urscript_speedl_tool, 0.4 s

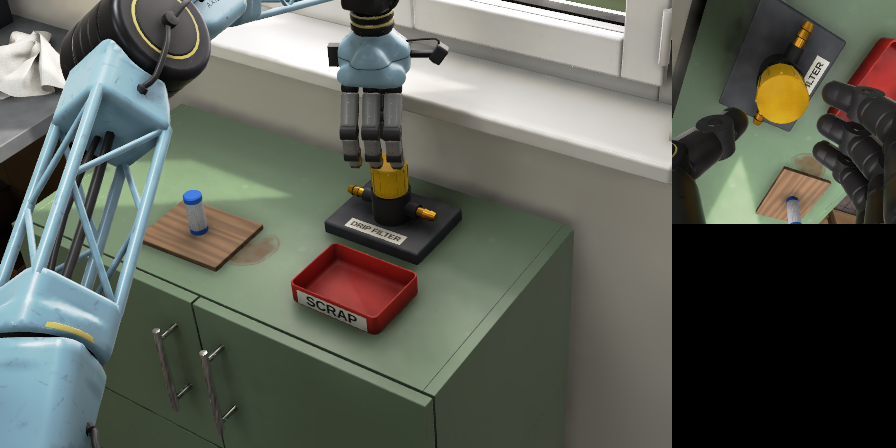R -16 859 1337, -1 100 -6, -18 -7 -98, 60, tips 0 -44 176, 30 40 178, 0 40 178, -30 40 178. Camera 1815, -6 60 80, 100 9 0

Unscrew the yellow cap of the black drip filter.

speedl(in_tool([-0.010, -0.009, 0.092, -0.01, 0.00, -0.05]), a=5)
rq_move(211)
set_thumb([0.000, 0.033, 0.000])
set_index([0.000, -0.021, 0.000])
set_middle([0.000, -0.021, 0.000])
set_ring([0.000, -0.031, 0.000])
